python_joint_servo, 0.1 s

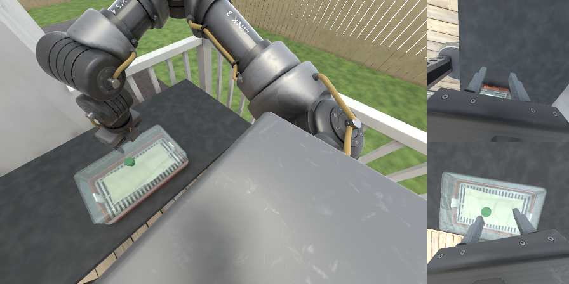R joints 114 10 -107 120 -68 -5 1, 481 -46 215, 32 11 -94, 32 -95 0, 64. L joints 122 45 -127 108 -70 17 55, 500 360 202, 0 0 -100, 100 -7 0, 50. Torso joints 733. Base. Camera 97 -51 615, 36 -39 -84, -73 -68 0
right.servo_j([1.989, 0.170, -1.860, 2.095, -1.186, -0.096, 0.018])
right.gripper.move(0.064)
left.servo_j([2.121, 0.777, -2.221, 1.886, -1.224, 0.289, 0.962])
left.gripper.move(0.050)
torso.move(0.733)
base.move(0.000, 0.000, 0.000)

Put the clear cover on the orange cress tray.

right.servo_j([2.022, 0.232, -1.854, 2.133, -1.189, -0.066, -0.004])
left.servo_j([2.120, 0.778, -2.223, 1.884, -1.223, 0.288, 0.959])
